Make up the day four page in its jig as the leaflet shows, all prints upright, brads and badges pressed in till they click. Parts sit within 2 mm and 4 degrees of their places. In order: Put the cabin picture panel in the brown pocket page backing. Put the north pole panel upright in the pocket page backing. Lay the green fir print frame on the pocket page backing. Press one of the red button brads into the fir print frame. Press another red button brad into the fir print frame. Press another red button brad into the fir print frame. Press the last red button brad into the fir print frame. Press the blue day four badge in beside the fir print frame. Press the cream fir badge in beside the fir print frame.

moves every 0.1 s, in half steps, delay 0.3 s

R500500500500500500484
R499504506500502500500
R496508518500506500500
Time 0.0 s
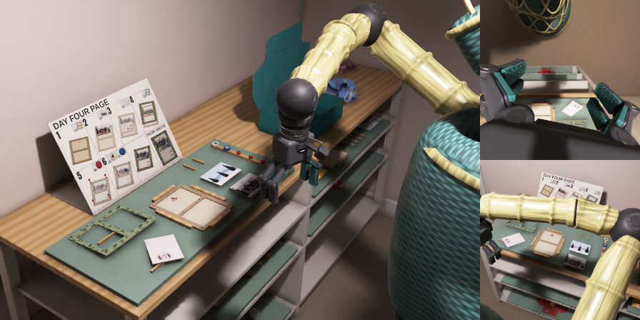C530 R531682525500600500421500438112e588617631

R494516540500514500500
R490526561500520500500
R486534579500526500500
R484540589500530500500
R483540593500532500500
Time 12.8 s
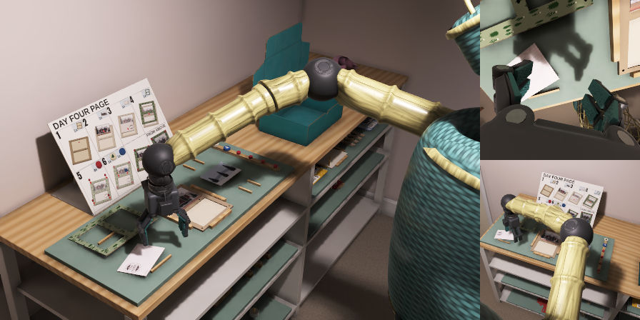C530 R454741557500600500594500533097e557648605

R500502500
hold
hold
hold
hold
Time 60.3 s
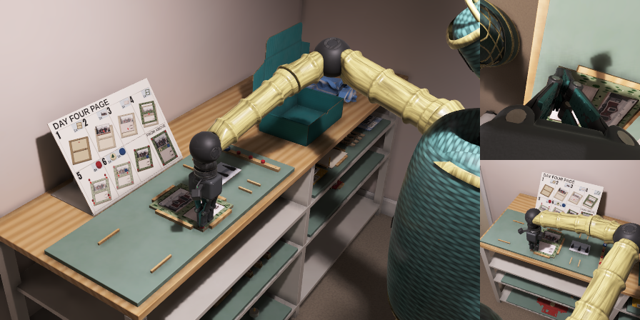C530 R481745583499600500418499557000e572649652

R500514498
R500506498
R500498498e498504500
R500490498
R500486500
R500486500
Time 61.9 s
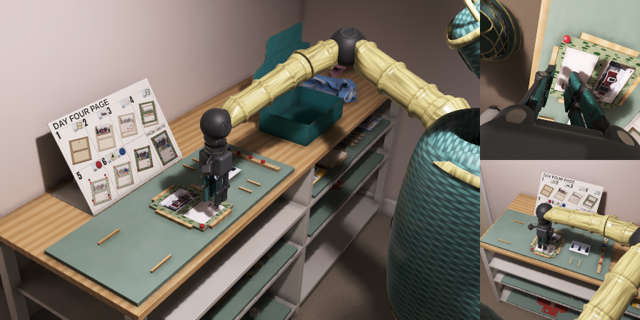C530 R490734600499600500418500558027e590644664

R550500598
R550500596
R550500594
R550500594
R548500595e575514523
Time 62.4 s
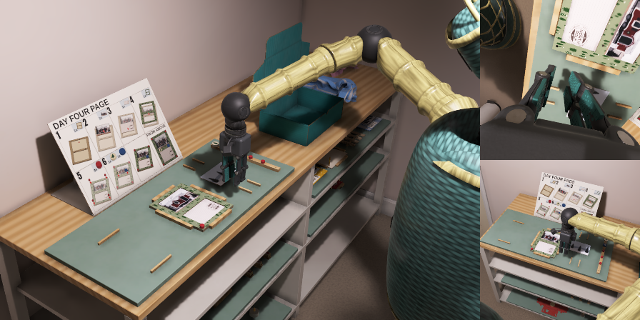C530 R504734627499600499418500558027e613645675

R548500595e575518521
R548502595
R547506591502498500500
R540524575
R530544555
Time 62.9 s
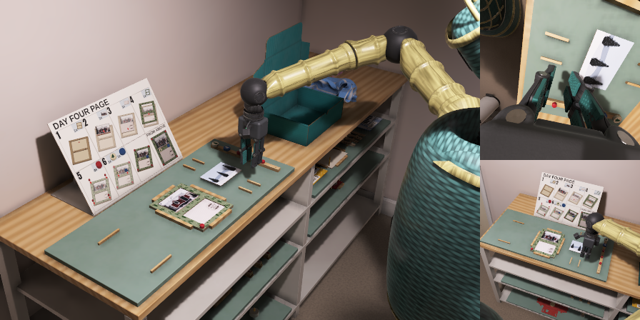C530 R518735654500600499418500558027e634649681

R514548529
R504538511
R500524500
R500512498
R500506498
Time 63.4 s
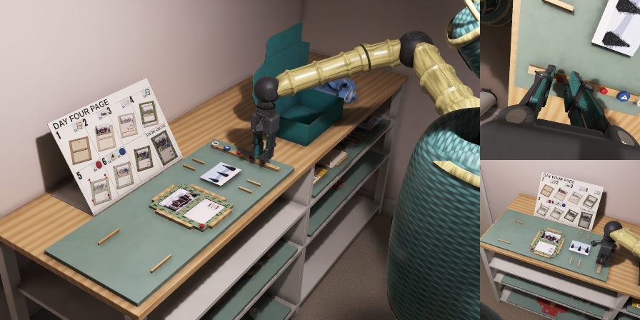C530 R526744669499600500418500557027e641653683

hold
hold
R496498497
hold
hold
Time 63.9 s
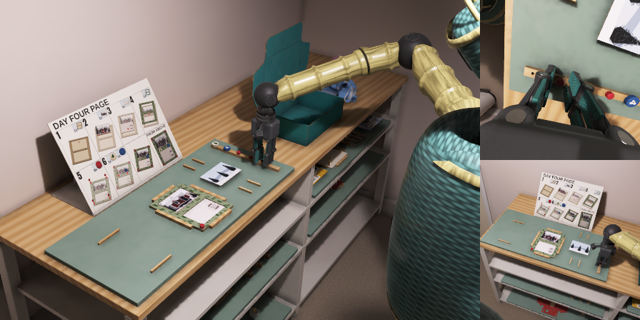C530 R527746669500600500418500557027e641654683

hold
hold
R500498500
R502498500
R502498500500500500473
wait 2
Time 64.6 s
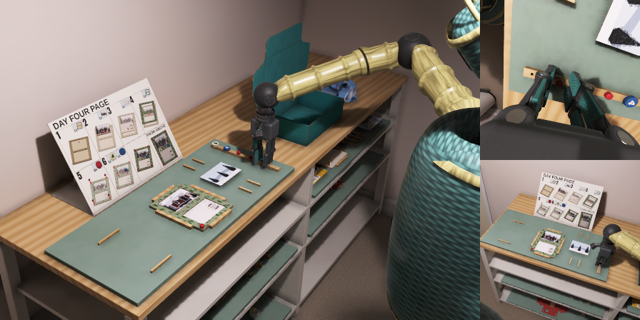C530 R526746669500600500418500557027e641654683

hold
hold
hold
hold
hold
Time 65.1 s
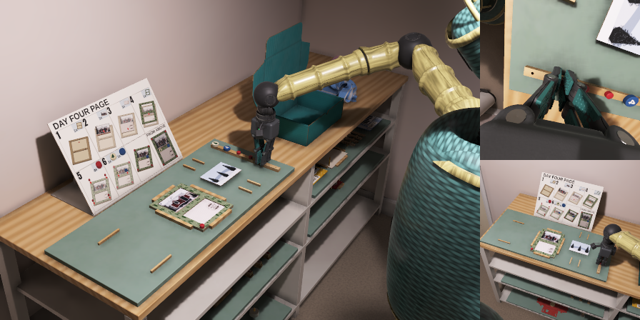C530 R526746669500600500418500557008e641654683

R498488498
R499474496
R493460482
R483454462
R472470437e465486493
R464490417e451496492
R459498410
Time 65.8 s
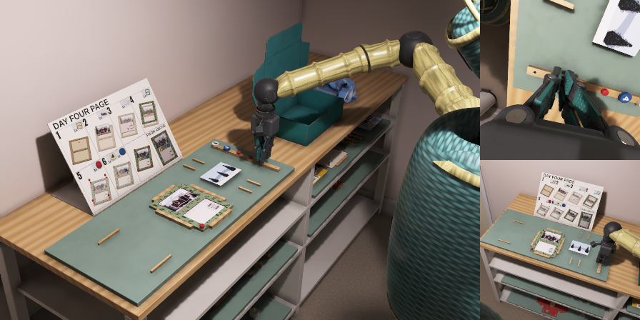C530 R525740667499600500418499557008e640650682

R459498410
R461500409
R461500409
R461500409
R461500411e429496476
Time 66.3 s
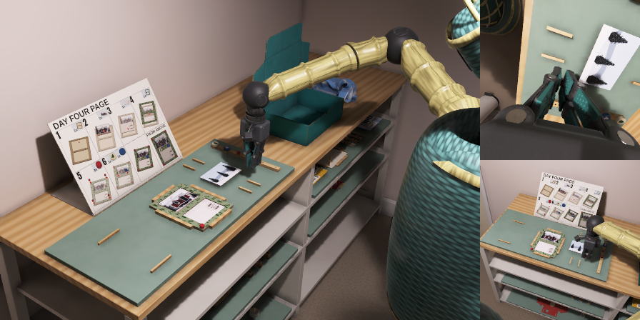C530 R515737644500600500418500557008e624648678

R459500408e428500473
R459500410e430498472
R464502423500500500500e438498473
R473506440
R485514462
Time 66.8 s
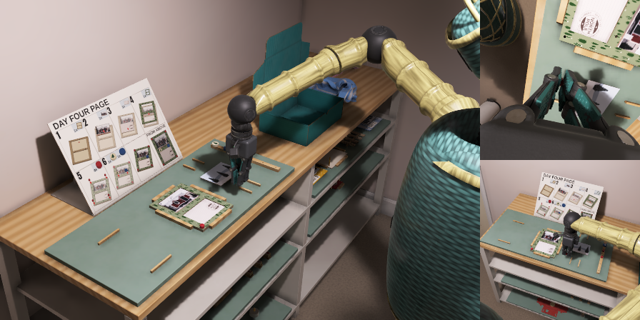C530 R504737619500600500418500557008e604646671

R492520480
R495516493
R498510498
hold
hold
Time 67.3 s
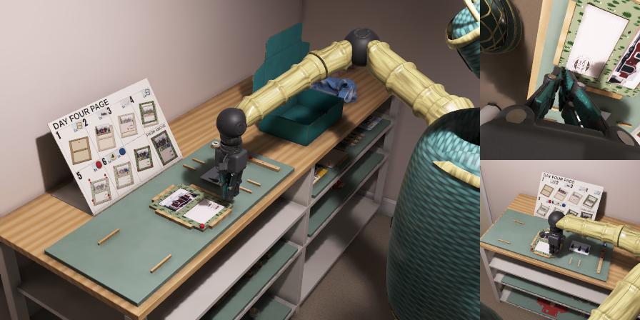C530 R498741608500600500418500557008e596647668

R502500500
hold
hold
hold
hold
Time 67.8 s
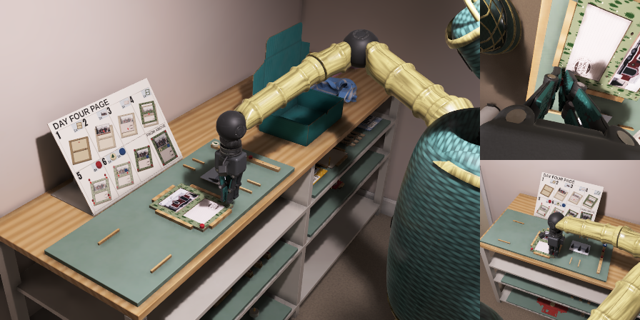C530 R498742608500600500418500557008e596647668

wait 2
R498504500
R498510500
R498514500
R500512500
R500510500
R500510500
R500510500
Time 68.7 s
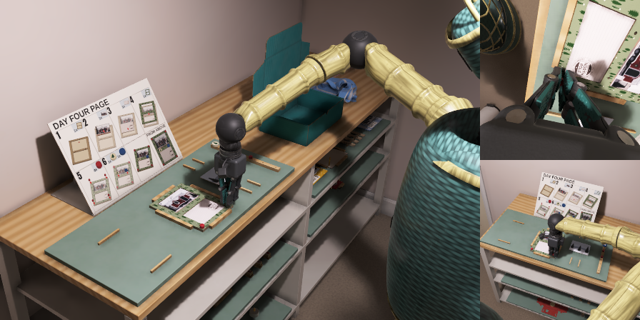C530 R498744608500600500418500557008e595648668

R500508498
R500504498
hold
R500502500
hold
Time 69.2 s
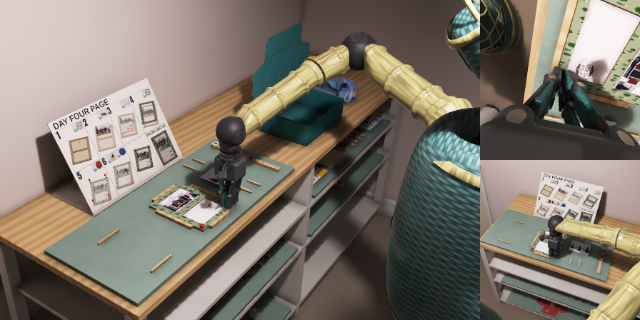C530 R498746608500600500418499557008e595650668

hold
R500506500
R500510500
R500512500
R500514500
hold
R500516500
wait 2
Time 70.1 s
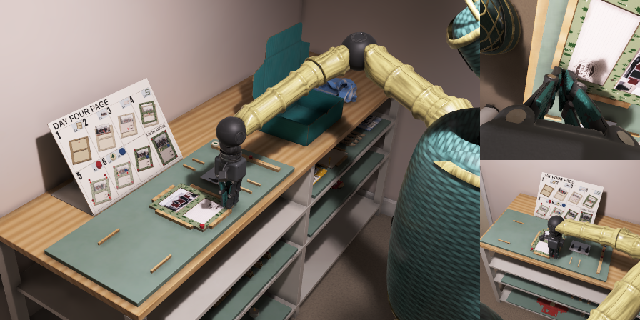C530 R498747608499600501418499557008e594650668

R500508500
R498504498
R500502500
R500502500500500500510
R500502500500500500509
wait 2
R500500498
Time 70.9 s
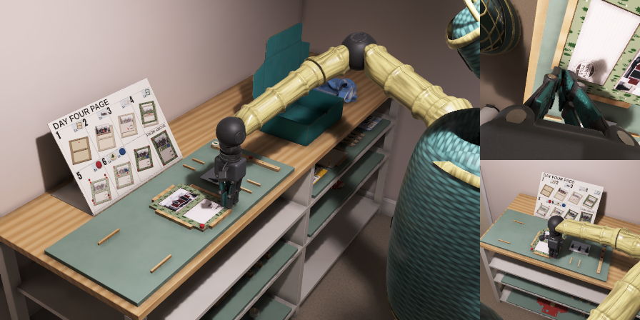C530 R498747608500600500418500557017e594650668

R500488500
R502476502500500500510
R506460522
R511454545
R516468571e551494522
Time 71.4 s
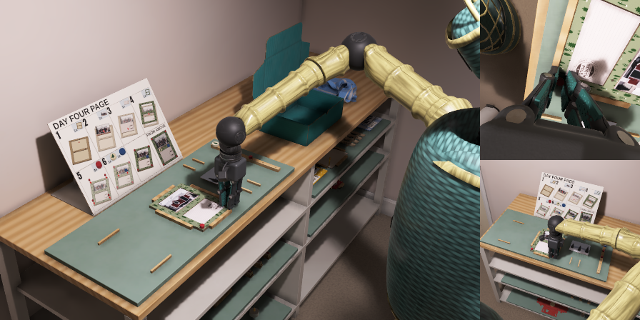C530 R498745608500600500418500557017e595648668

R521490590e558510528
R523500598
R525500599
R525500599
R527500601
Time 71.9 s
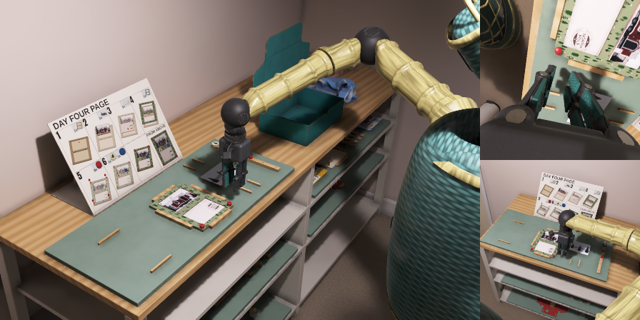C530 R502738625500600500418500557027e609647674

R527500599
R525498599
R523498598e544514513
R523502597e540520512
R520514584e533514509
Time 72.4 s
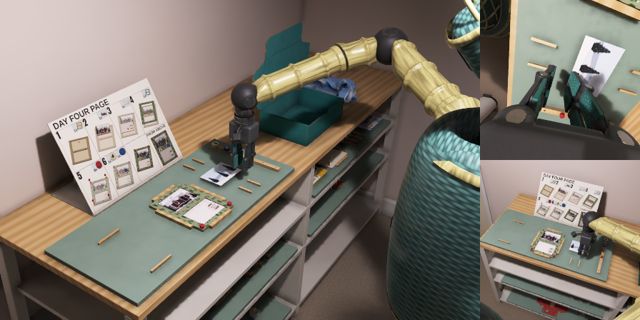C530 R510738653500600500418500557027e624649679

R516526564e519514506
R509530536
R503530515
R500520502
R500512498
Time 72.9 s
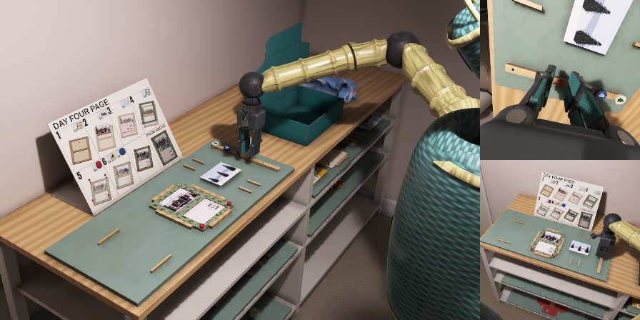C530 R515742675500600500418500557027e632654681

hold
hold
hold
R498500498
hold
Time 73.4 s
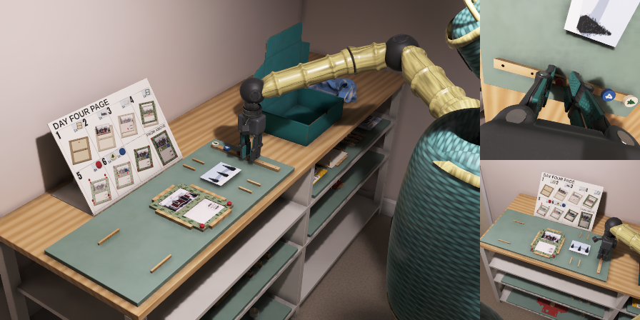C530 R516746676500600500418500557027e631655681

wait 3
R502500500
hold
hold
R500498500500500500473
hold
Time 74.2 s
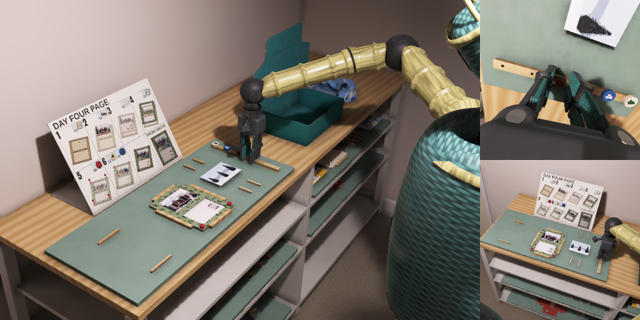C530 R516746676500600500418500557027e631655681

hold
hold
hold
hold
R500486498
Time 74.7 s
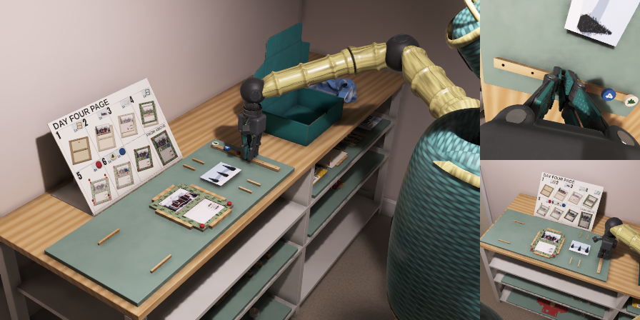C530 R516746677500600500418500557008e631655681

R497472495
R480460480
R459456461
R439472441
R427492428
R421500425
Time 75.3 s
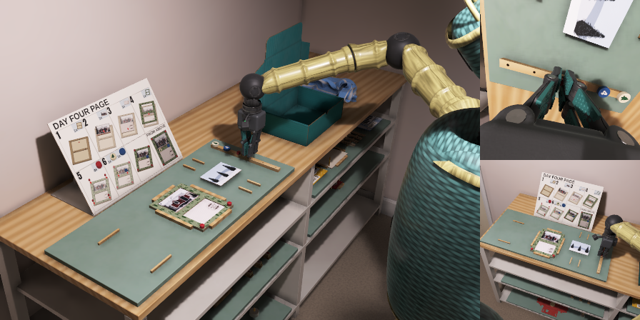C530 R513739674500600500418500557008e628651680

R421500425e418506473
R421500425e418506469
R422500423
R422498423
R422498423
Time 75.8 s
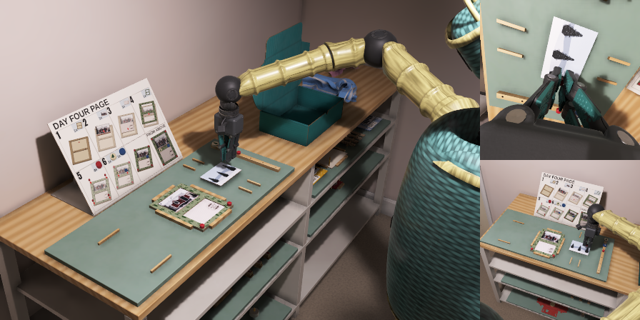C530 R492737655500600500418500557008e605651673

R422500423
R421500425
R421500425
R421498425
R423500425
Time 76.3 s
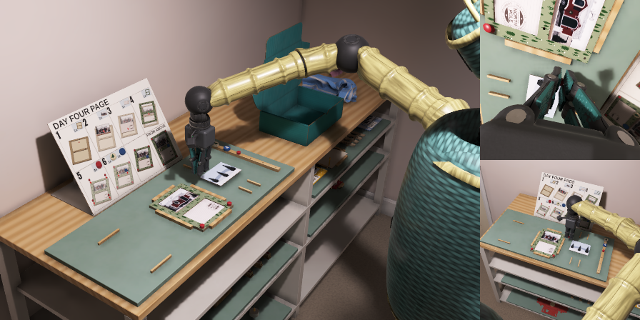C530 R473737636500600500418500557008e586651663

R425500428
R428500432
R437502440
R457512459
R478522479
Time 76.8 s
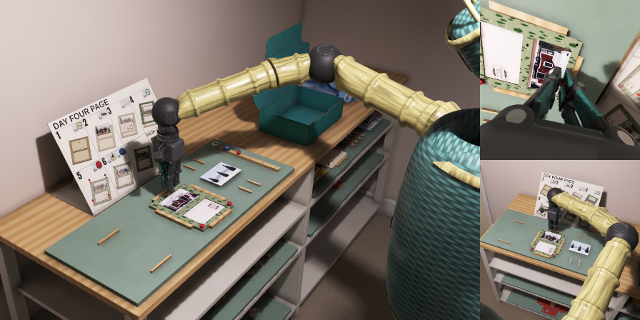C530 R449737614501600500418500557008e560654642

R491520492
R498512498
hold
R500502500
hold
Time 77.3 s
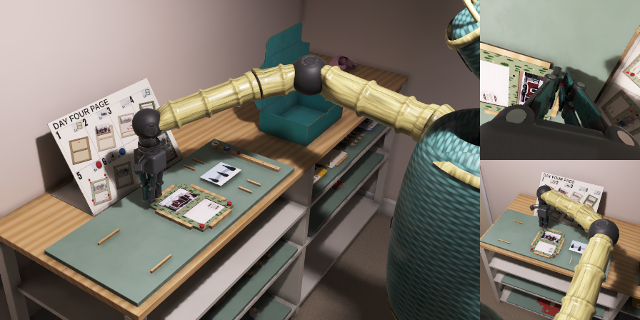C530 R440741606500600500418500557008e554657636

R502500502
hold
hold
hold
hold
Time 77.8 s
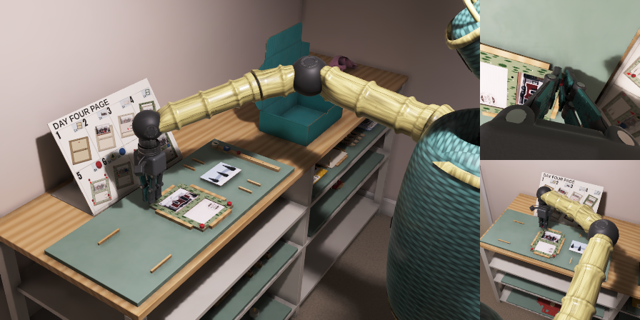C530 R440741606500600500418499557008e554657636

hold
R500504498
R500508498
R500510500
R500510500
R500512498
R500512498
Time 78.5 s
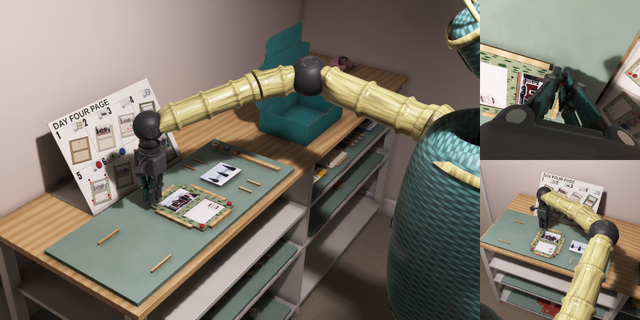C530 R441743606500600500418499557008e554658636

R500510500
R500506500
hold
hold
hold
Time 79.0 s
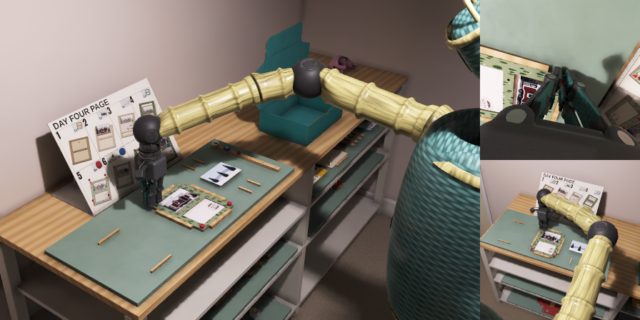C530 R441746606500600500418500557008e554660636

R500504500
R500508500
R500512500
R500516500498500498500
hold
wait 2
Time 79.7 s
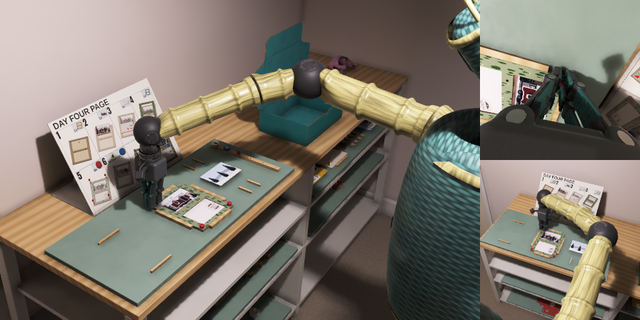C530 R441746606500600500418500557008e553660636

R500508498
R500504498
R500502498500500500500
R500502498500500500510
R500502498500500500509
hold
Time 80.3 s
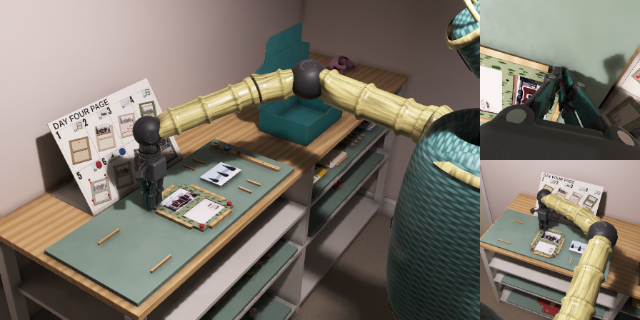C530 R441746606500600500418500557008e554660636

hold
R500500500
R500490500
R502476502500500500510
R513460517
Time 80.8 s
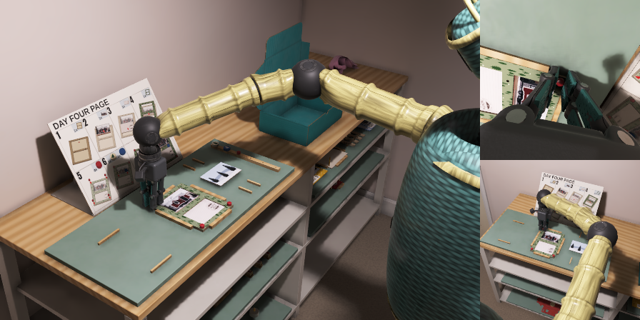C530 R441746606500600500418500557017e553660636

R528456534
R546470556
R558488569
R562500576
R564500578
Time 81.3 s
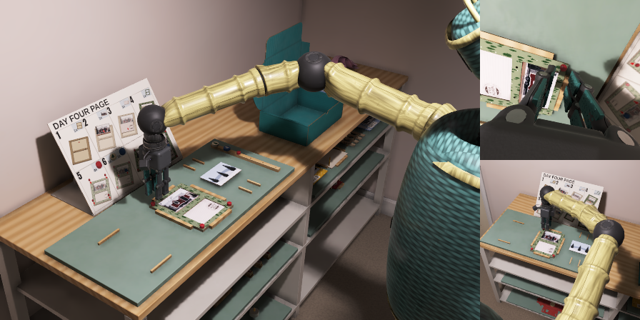C530 R445738611500600500418500557027e557655639

R564498576
R566498579e571500555
R566500579
R564502578
R564500578
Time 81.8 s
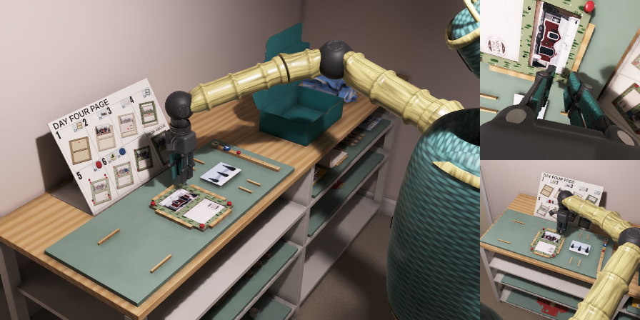C530 R464738634500600500418500557027e579652658

R564500576
R564500576
R562498576
R562498576500500500500
R564498576
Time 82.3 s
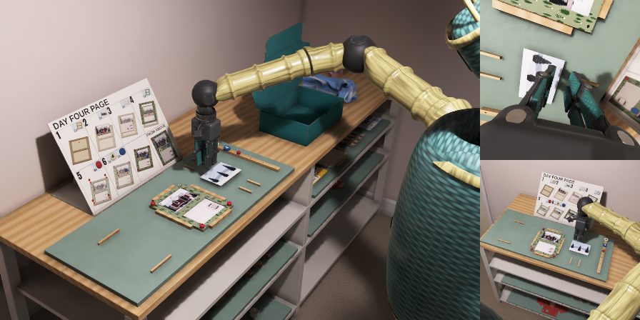C530 R482738656500600500418500557027e598652670

R566500579
R563504574e565510523
R551516561e551518519
R538528546
R522532525
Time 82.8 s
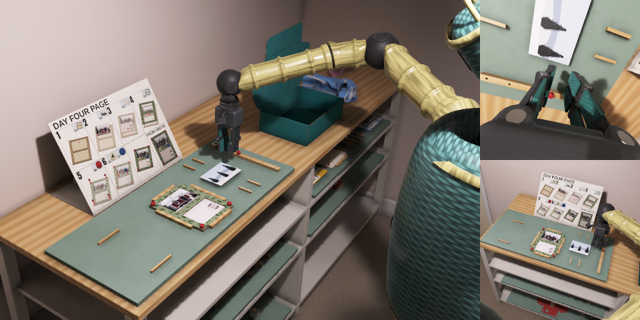C530 R500738677500600500418500557027e617653678

R507528507
R500518500
R500510500
R500504500
hold
